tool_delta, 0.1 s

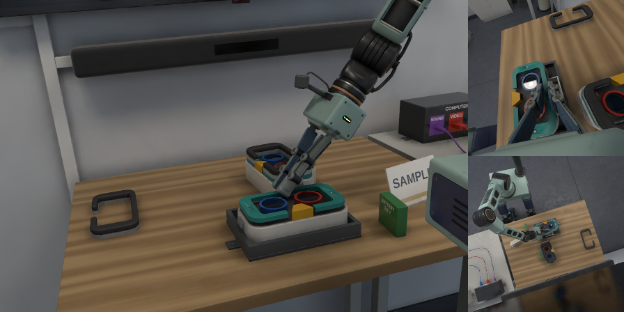R 71 328 749, -61 77 -19, -27 2 96, 11. Camera 409, -2 34 94, 100 7 0

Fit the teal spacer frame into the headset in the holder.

R497500504500500500489
